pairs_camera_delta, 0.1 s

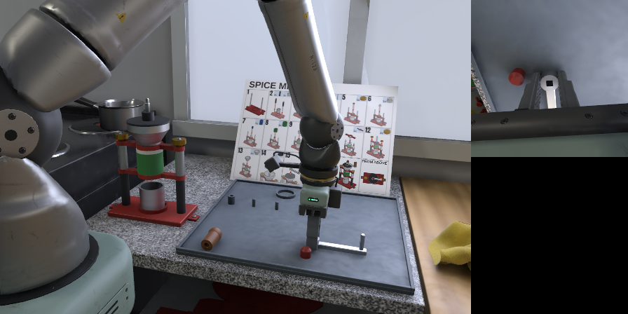R 149 159 798, -1 95 31, 29 -29 91, 22. Camera 414, 1 -95 -30

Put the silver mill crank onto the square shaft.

position x=+0 y=-9 z=-3 rotation rx=+0.0 ry=+0.1 rz=+0.0 grip=-22
